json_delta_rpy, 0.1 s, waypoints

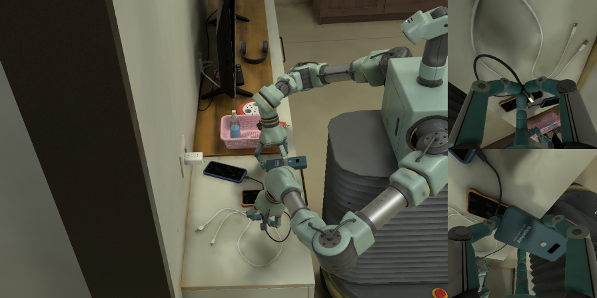R 429 -124 114, -15 23 -96, -99 2 15, 76, tips 0 -49 146, 43 22 148, -36 19 148. L 490 98 80, 24 -28 -93, 95 26 16, 6, tips 0 13 133, 8 -6 132, -8 -7 132. Base. Camera 507 1217 1280, 6 -77 -63, -100 -2 -7

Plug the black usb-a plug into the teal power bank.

{"right": {"position": {"x": -2.7, "y": 8.2, "z": 2.4}, "rotation": {"roll": -0.1, "pitch": 3.9, "yaw": -10.7}, "grip": 0.43, "thumb": {"thumb_x": 0.0, "thumb_y": 6.9, "thumb_z": -0.5}, "index": {"index_x": -15.4, "index_y": -4.5, "index_z": -2.0}, "middle": {"middle_x": 16.4, "middle_y": -6.9, "middle_z": -3.2}}, "left": {"position": {"x": 4.0, "y": -2.9, "z": 3.9}, "rotation": {"roll": 0.2, "pitch": -3.9, "yaw": -6.5}, "grip": 0.00, "thumb": {"thumb_x": 0.0, "thumb_y": -4.5, "thumb_z": -2.5}, "index": {"index_x": -3.0, "index_y": 2.8, "index_z": -2.7}, "middle": {"middle_x": 3.4, "middle_y": 3.7, "middle_z": -3.5}}, "base": {"forward": 0.2, "left": -0.2, "turn_left": 0.0}}
